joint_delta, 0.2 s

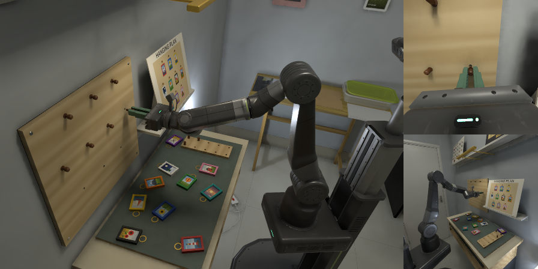R joints 5 26 82 45 -25 -42, 716 -173 387, 92 -38 0, -38 -92 0, 11. Torso joints 419. Base. Camera 574 741 953, -10 -80 -59, -100 8 6

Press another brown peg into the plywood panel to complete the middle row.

R503510485498504501489 B500500500
